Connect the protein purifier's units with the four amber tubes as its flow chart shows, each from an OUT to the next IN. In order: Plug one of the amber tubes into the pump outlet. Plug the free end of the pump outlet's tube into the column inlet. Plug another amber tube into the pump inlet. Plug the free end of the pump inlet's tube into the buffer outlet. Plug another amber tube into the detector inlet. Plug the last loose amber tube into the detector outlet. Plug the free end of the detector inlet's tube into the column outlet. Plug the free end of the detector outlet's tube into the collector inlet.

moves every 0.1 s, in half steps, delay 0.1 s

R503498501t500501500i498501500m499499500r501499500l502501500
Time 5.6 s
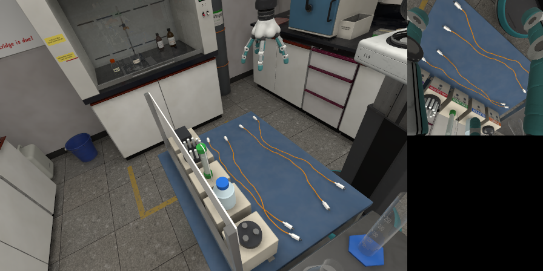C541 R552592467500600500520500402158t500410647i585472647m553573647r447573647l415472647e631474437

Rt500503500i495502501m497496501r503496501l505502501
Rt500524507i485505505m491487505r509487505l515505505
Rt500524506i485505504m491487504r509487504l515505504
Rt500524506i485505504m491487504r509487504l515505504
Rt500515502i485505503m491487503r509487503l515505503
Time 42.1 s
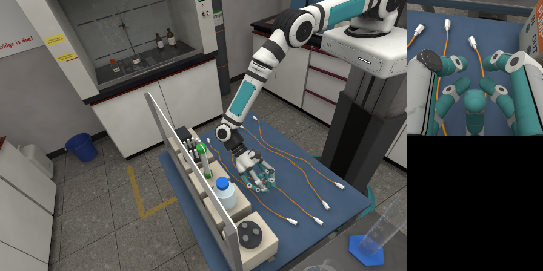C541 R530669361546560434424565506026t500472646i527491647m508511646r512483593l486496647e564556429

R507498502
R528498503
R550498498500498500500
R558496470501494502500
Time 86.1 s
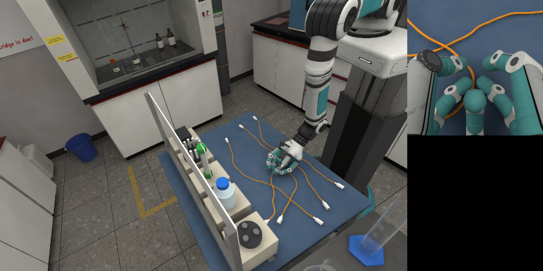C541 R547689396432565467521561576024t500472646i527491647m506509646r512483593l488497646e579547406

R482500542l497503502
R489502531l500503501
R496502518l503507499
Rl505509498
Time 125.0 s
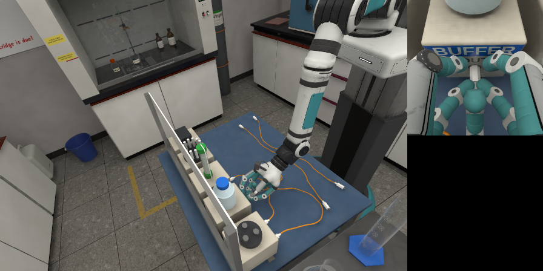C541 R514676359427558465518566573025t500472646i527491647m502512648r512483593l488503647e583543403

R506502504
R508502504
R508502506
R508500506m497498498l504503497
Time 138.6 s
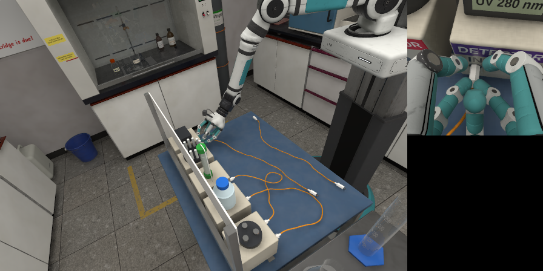C541 R472676446434561457510564576023t500472646i527491647m500510647r512483593l486499650e558547470

R507502502
R508502504
R508502504m497496498l503502499
Rl502502499
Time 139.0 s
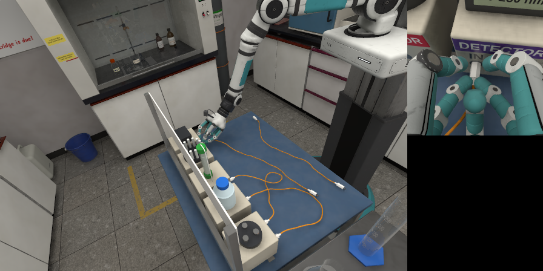C541 R473677446433561456509564576022t500472646i527491647m503507647r512483593l489497649e558547470

Rm496498498
R504500501m497498498l502502499
Rm498498498
Rm502503501l497500501
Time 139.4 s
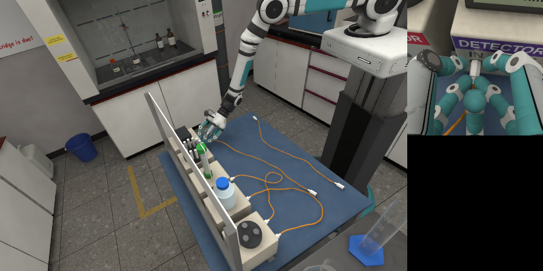C541 R473678446433560456509565576021t500472646i527491647m503506647r512483593l489496649e558547470

hold
Rl496502500
Rm501503500l496501500
Rm502503500l497499500
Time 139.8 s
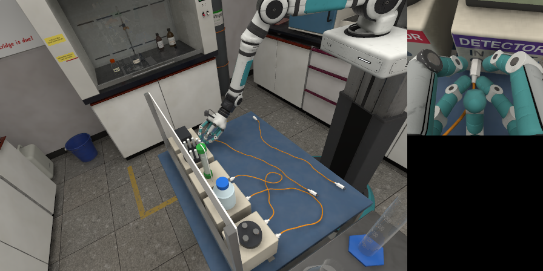C541 R473678446433561456509565576023t500472646i527491647m505509648r512483593l487497650e558547470

Rm503502500l498498500
Rm502500500l501499499
hold
Rm500499499l502500499
Rl502500498
hold
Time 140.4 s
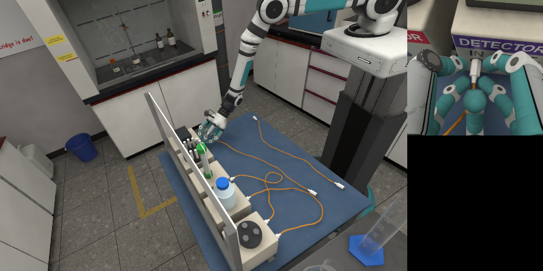C541 R473678446433561456509565576025t500472646i527491647m507509646r512483593l487496648e558547470

Rl502501499
Rl501500499
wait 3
R502496499
hold
hold
R503498501
hold
R510488505497504499500
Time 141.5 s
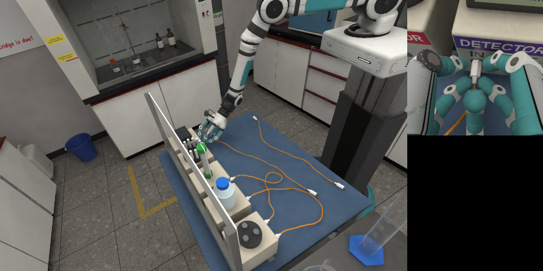C541 R473678446433561456509565576025t500472646i527491647m507509646r512483593l488496646e558547470

R525468511494512496500
R535458516492520494500
R539464516489526493500
R541474516489530491500
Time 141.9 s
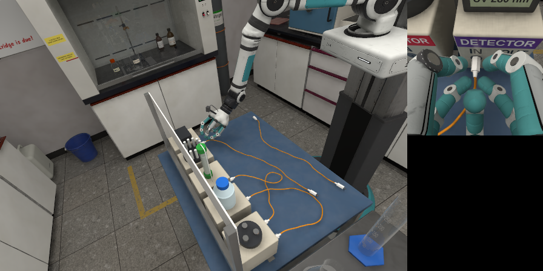C541 R478672448431561460517567572025t500472646i527491647m507509646r512483593l488496646e559540470

R544480517489532491500
R546484518491534491500
R549488520493534492500
R551492519493534492500
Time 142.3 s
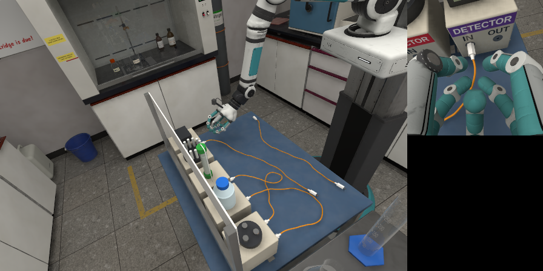C541 R487668452427563472538571560025t500472646i527491647m507509646r512483593l488496646e561531468

R551494521493534492500
R552496523496536493500
R554498522498536494500
R556500521500536494500
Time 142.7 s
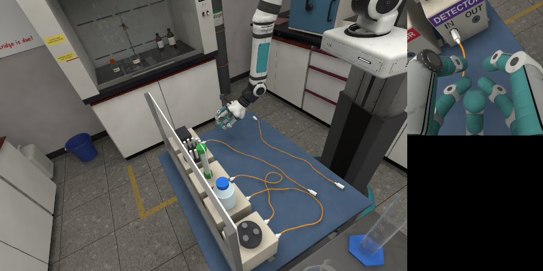C541 R497667457426566488556570544025t500472646i527491647m507509646r512483593l488496646e563525465

R556500521502536493500
R558502521502534493500
R558502521503534495500
R556500523505536496500
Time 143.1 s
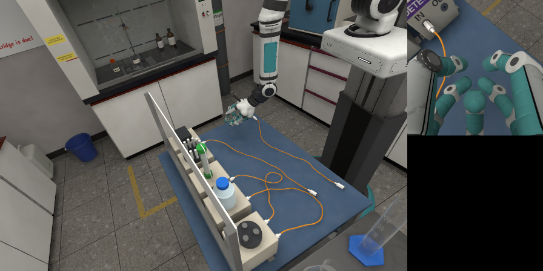C541 R510667462429570507569567528025t500472646i527491647m507509646r512483593l488496646e564522458

R559502525507536496500
R561502524509536497500
R558502523511536496500
R558502523512534498500
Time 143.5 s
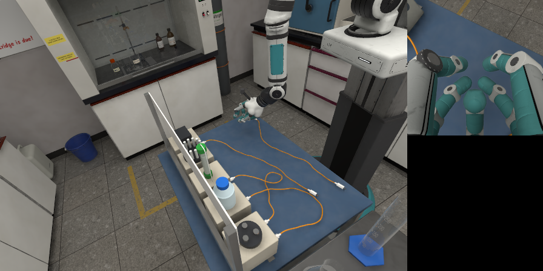C541 R522668468435571529576564512025t500472646i527491647m507509646r512483593l488496646e565522451

R558504523512534498500
R559508525512534498500
R556510523513534500500
R552514523513534500500
